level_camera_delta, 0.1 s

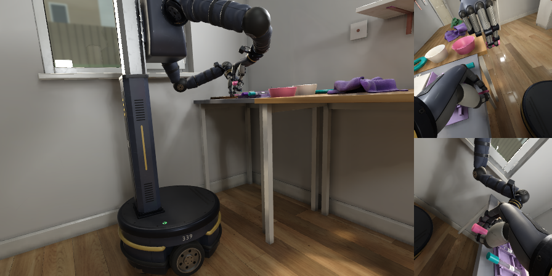R 157 -62 1280, -19 94 27, -56 -33 76, 15, tips 16 30 125, 24 59 126, 6 60 125, -10 43 56, -22 42 51. L 149 0 1405, -21 94 -29, -64 9 76, 0, tips 15 -36 124, 16 -54 125, 6 -44 64, -10 -41 57, -22 -41 52. Base. Camera 807, -1 17 98, 100 6 0

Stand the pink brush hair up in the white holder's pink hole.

R500500500500500500485t502513497i498492497m500497499r500500499l501500500 L496500497500500500500t501492498i501508497m500499499r499499499l500500500 B500500500
